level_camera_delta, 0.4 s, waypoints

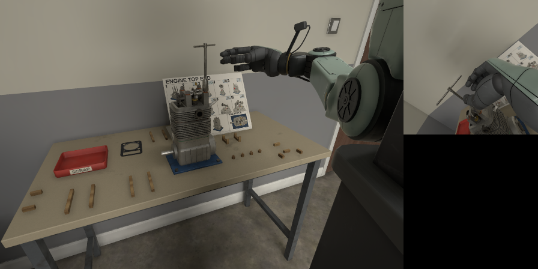R 78 76 690, -100 9 -5, -5 -4 100, 21, tips 20 36 148, 30 76 149, 8 76 150, -13 49 79. Base. Camera 1218, -1 45 90, 100 1 0

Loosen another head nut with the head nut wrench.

R439514497495501510501t500500500i500500500m499500500r500500500 B500500500
